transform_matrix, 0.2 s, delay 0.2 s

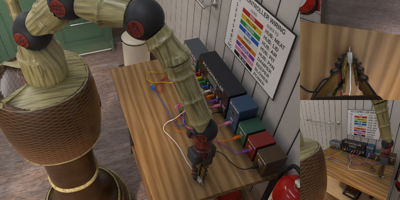R 499 -389 25, 0 0 -100, -98 -18 0, 12. Base. Camera 160 -952 1088, 19 68 -71, 96 -29 -3
matrix: 0.179 -0.984 -0.001 0.499 -0.984 -0.179 0.003 -0.389 -0.004 0.000 -1.000 0.025; gripper: 0.012
base: 0.000 0.000 0.000

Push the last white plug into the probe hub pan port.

matrix: 0.179 -0.984 -0.001 0.500 -0.984 -0.179 0.003 -0.389 -0.004 0.000 -1.000 0.031; gripper: 0.000
